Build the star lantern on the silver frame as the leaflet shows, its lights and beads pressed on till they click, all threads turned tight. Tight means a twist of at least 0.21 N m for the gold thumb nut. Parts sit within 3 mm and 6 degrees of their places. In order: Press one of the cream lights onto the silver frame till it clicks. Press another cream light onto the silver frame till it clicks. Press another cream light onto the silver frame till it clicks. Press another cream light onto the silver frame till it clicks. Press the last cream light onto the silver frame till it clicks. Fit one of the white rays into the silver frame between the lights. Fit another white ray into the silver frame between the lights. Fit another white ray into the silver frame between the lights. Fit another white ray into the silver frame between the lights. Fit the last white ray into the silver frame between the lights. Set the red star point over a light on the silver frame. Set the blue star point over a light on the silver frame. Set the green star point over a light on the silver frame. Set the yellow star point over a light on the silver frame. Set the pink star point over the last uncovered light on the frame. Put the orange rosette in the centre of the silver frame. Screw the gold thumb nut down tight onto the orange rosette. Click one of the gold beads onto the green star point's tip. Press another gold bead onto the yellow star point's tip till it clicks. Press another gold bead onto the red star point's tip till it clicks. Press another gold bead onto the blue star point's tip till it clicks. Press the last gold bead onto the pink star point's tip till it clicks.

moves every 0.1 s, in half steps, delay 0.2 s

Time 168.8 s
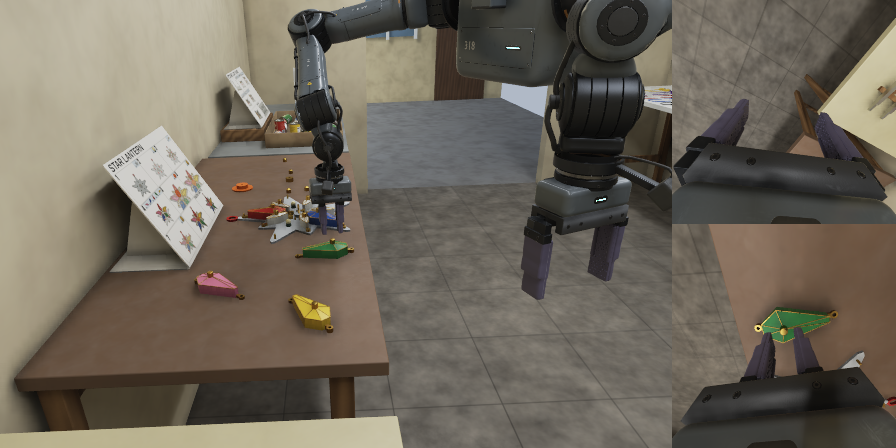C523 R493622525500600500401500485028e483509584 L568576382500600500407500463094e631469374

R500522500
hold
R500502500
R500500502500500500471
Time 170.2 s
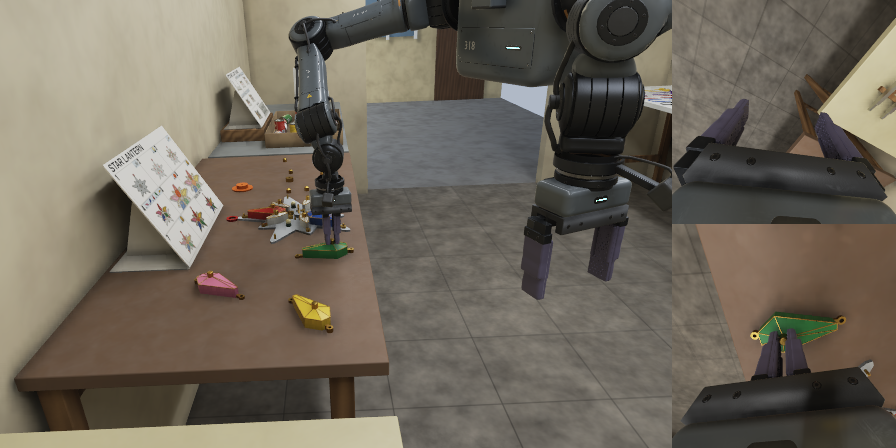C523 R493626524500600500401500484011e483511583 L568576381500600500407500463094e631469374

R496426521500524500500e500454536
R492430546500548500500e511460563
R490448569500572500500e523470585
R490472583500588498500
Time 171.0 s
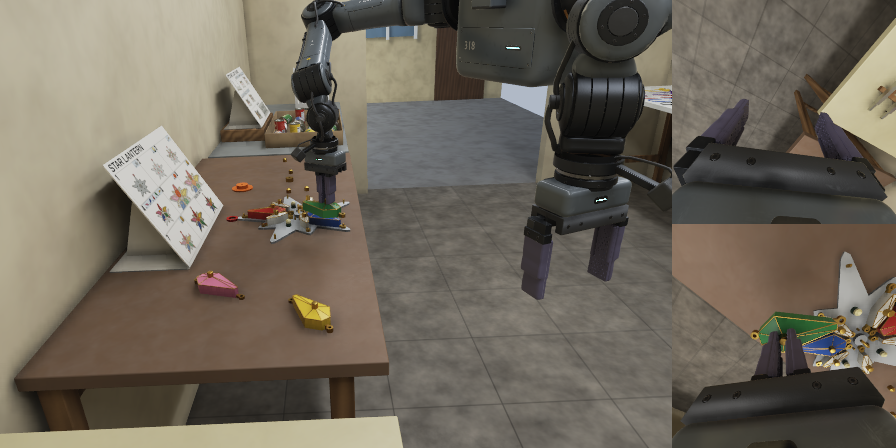C523 R489607549500600500428500569011e493501613 L568576381500600500407500463094e631469374

R487500590500594500500
R487502588500594500500e558488563
R487502588502596500500
R487500588502596500500
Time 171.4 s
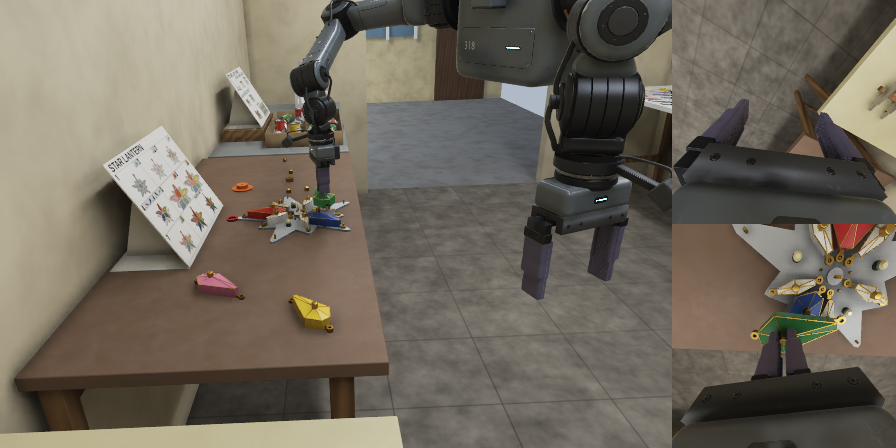C523 R487607567500600500484501599011e503501626 L568576381500600500407500463094e631469374

R489502587500594500500
R489512585500590500500
R489522575500580500500
R493526552500554500500
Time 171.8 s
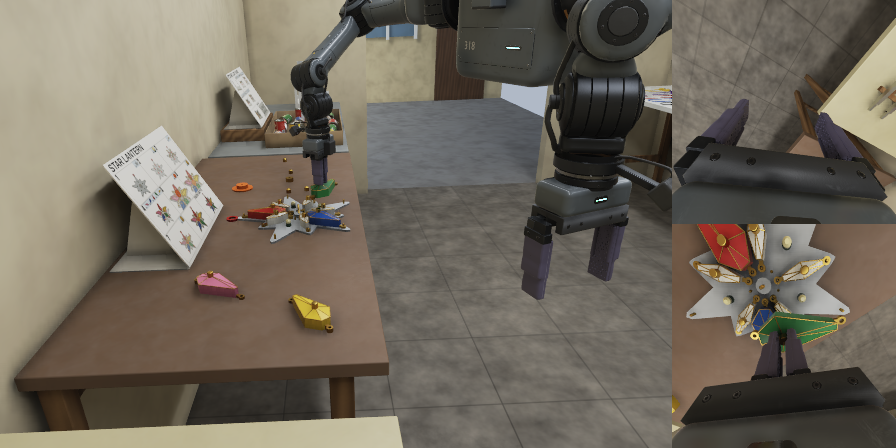C523 R484609588500600500562500579011e519498639 L568576382500600500407500463094e631469374

R497524529502530502500
R498514511502514502500
R498504502500504500500
hold
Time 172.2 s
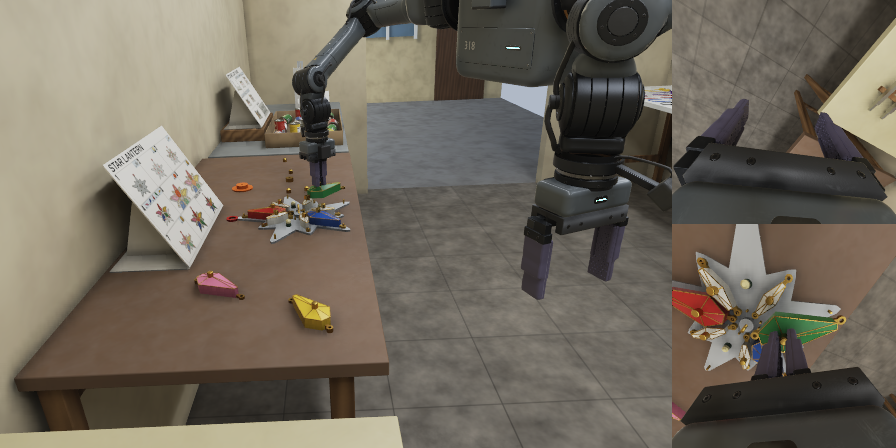C523 R483613596500600501582500558011e521499640 L568576381500600500407500463094e631469374

hold
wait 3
R502502500
R502508498
R502520498
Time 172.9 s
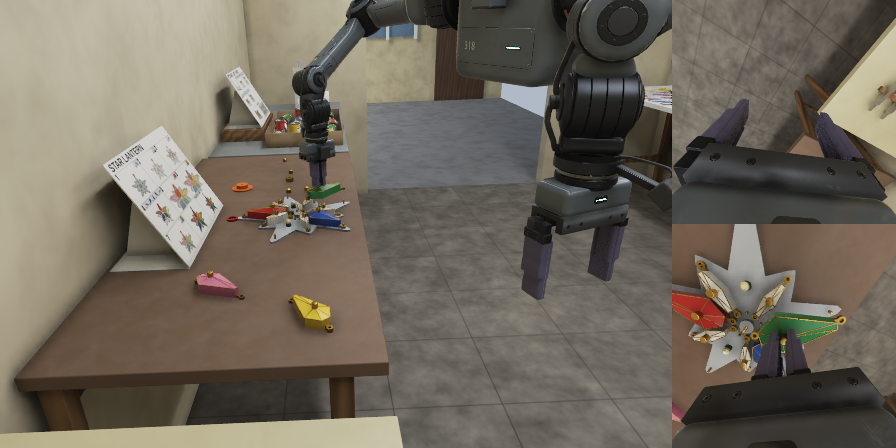C523 R483614596500600500582500558011e521499640 L568576382500600500407500463094e631469374

R500528500
R500526500
R500522500
R500520500
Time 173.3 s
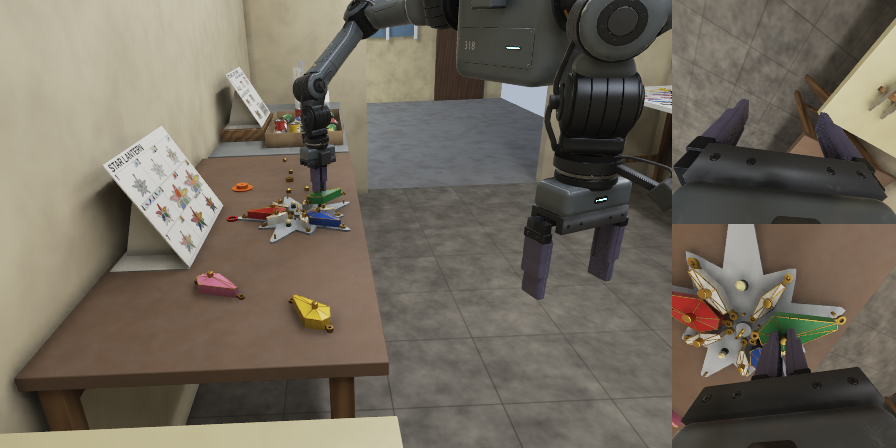C523 R483619596500600500581500558011e519500639 L568576381500600500407500463094e631469374

R500520500
R500518500
R500516500
R500512500
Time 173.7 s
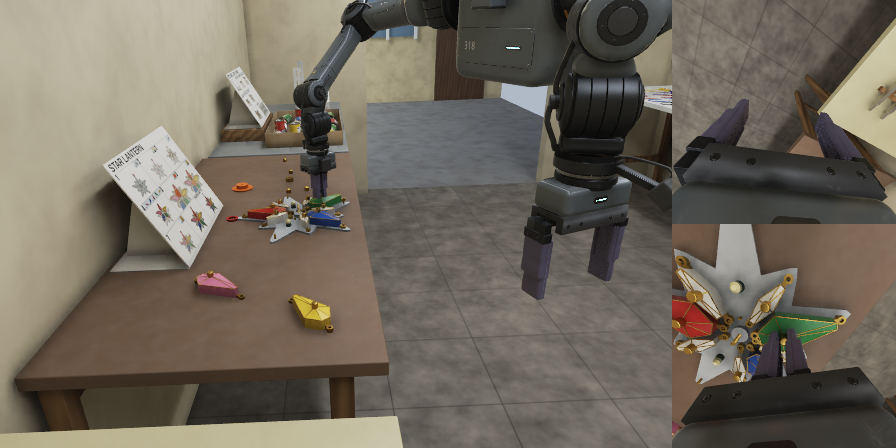C523 R483623596500600500581500558011e517502638 L568576382500600500407500463094e631469374

R500508500
R500504500
Re493492497
hold
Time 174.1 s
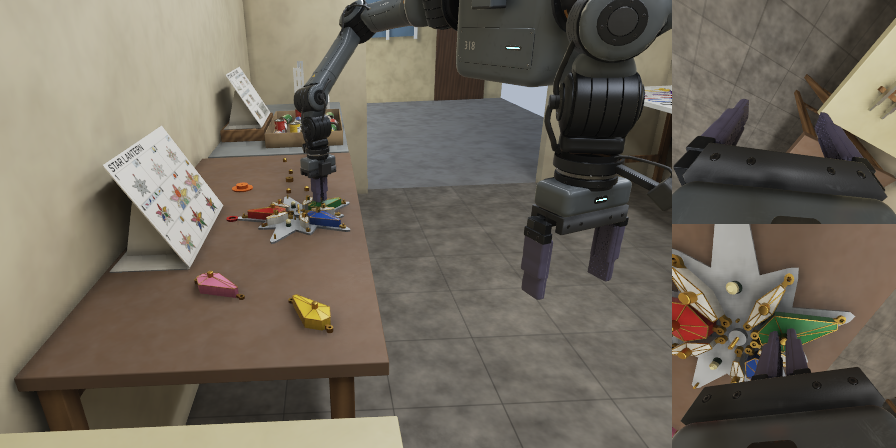C523 R483625596500600500581500558011e516503637 L568576382500600500407500463094e631469374

hold
hold
R502502500500500500517
hold
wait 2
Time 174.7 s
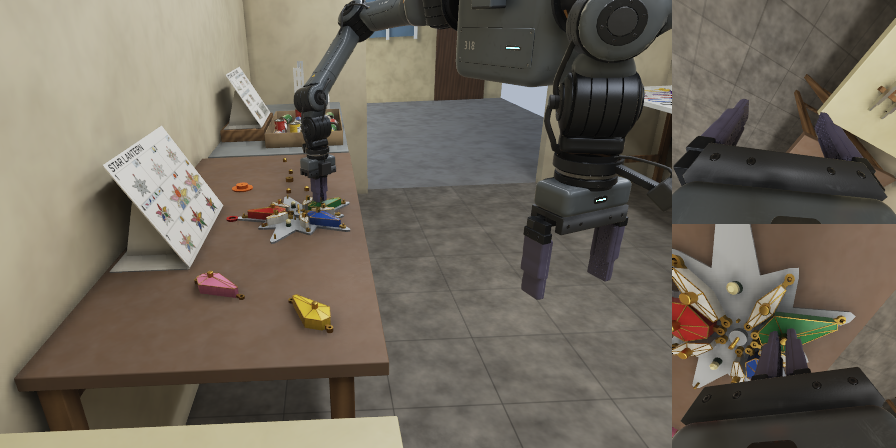C523 R483625596500600500582500558011e515502636 L568576382500600500407500463094e631469374

hold
R498498500
hold
hold
hold
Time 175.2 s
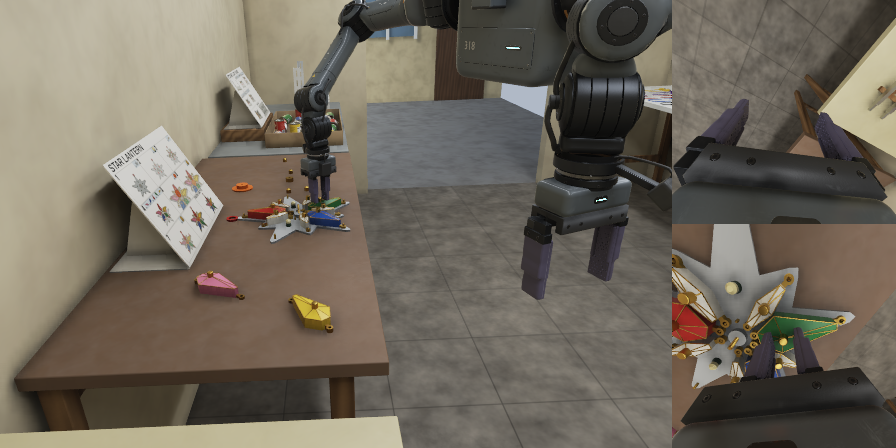C523 R483625596500600500582500558028e515502636 L568576382500600500407500463094e631469374

R500486500
R500470498
R500454486500496500500
R502448465500488500500
R500460431500478500500
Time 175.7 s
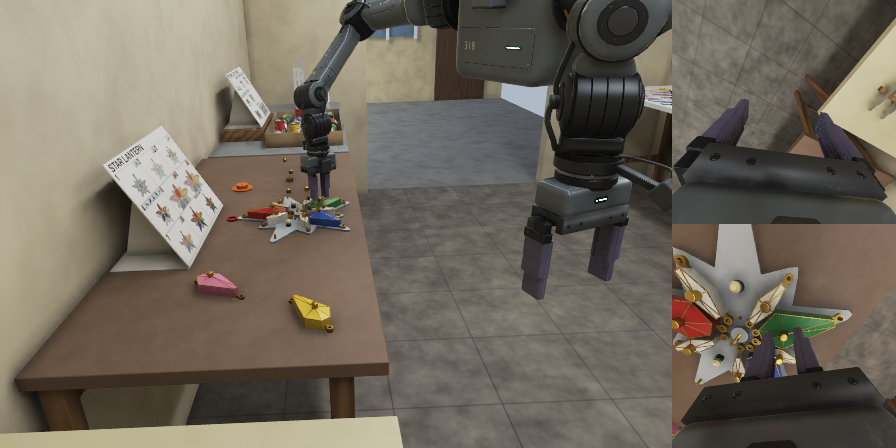C523 R483621595500600500581500558028e518500638 L568576382500600500407500463094e631469374

R501480402500470498500
R502494384500464498500
R503500380500460500500
R502500376500460500500e421516412
